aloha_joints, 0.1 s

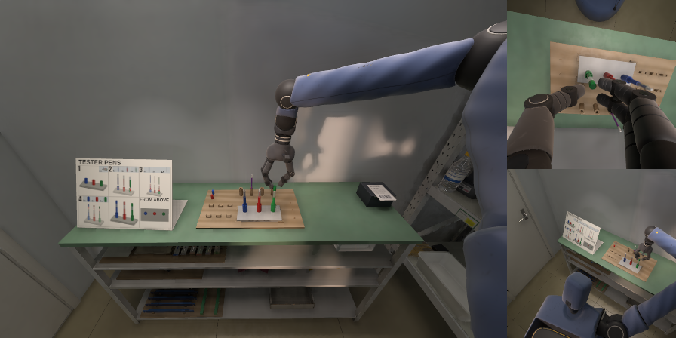R joints 124 41 -124 107 -70 27 71, 732 -252 1042, -7 11 -99, 15 98 10, 20, tips 0 -22 176, 15 20 178, -15 20 178. Torso joints 662. Head -13 32. Camera 145 -26 1500, 83 -18 -53, -22 -98 0
[2.164, 0.724, -2.160, 1.869, -1.213, 0.472, 1.239, 0.13, 0.000, -0.022, 0.176, 0.015, 0.020, 0.178, -0.015, 0.020, 0.178, 0.662, -0.219, 0.556]

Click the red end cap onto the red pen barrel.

[2.179, 0.680, -2.146, 1.832, -1.227, 0.515, 1.220, 0.13, 0.000, -0.022, 0.176, 0.015, 0.021, 0.178, -0.015, 0.021, 0.178, 0.662, -0.219, 0.556]
